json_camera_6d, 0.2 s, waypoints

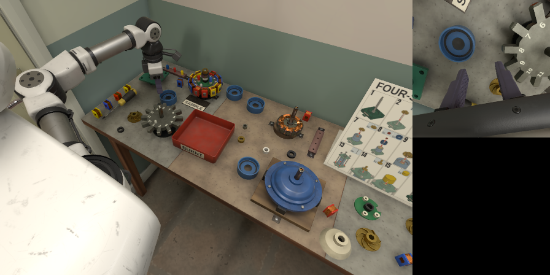R -186 -201 916, 0 64 77, 22 75 -63, 42. Base. Camera 1499, -1 -63 -77
{"arm": {"position": [-0.186, -0.201, 0.916], "rotation": [0.976, -0.167, 0.141, 0.218, 0.749, -0.626], "gripper": 0.042}, "base": [0.000, 0.000, 0.000]}

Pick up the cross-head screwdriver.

{"arm": {"position": [-0.236, -0.221, 0.933], "rotation": [0.894, -0.343, 0.289, 0.448, 0.685, -0.575], "gripper": 0.042}, "base": [0.000, 0.000, 0.000]}
